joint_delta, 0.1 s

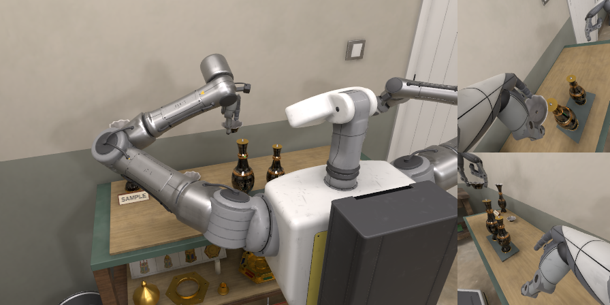R joints 79 105 -70 123 135 -49 6, 495 -324 1026, -25 43 -87, 87 50 0, 53, tips 11 3 134, 16 99 136, 7 47 80, -11 44 71. L joints 81 57 -34 132 85 -97 60, 519 100 1130, 0 1 -100, -86 51 1, 38, tips 12 -13 134, 17 -86 135, 7 -48 68, -11 -46 60. Torso joints 605. Base. Camera -467 382 1593, 85 -23 -48, -28 -96 -3

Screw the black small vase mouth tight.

R500501500500501501499500t500500500i500500500m500500499r500500499 L536434462473471502517485t496487499i500510499m500500500r500500500 B500500500
